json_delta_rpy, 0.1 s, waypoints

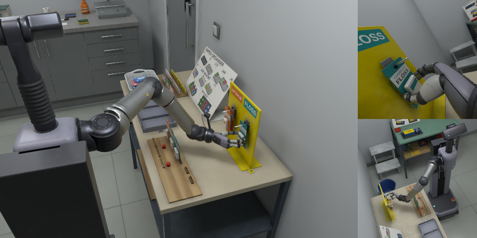R 173 -703 968, 5 -100 -7, -100 -5 -1, 46, tips 12 10 104, 20 69 105, 5 69 105, -8 35 48. Base. Camera -706 -210 1744, 80 -20 -57, -26 -97 -1

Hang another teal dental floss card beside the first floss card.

{"arm": {"position": {"x": 0.2, "y": -0.3, "z": 0.0}, "rotation": {"roll": 0.4, "pitch": 0.1, "yaw": 0.2}, "grip": 0.65, "thumb": {"thumb_x": 0.1, "thumb_y": -3.0, "thumb_z": -0.1}, "index": {"index_x": 0.0, "index_y": 2.8, "index_z": 0.0}, "middle": {"middle_x": 0.0, "middle_y": 2.9, "middle_z": 0.0}, "ring": {"ring_x": 0.0, "ring_y": -1.6, "ring_z": 4.1}}, "base": {"forward": 0.0, "left": -0.1, "turn_left": 0.0}}
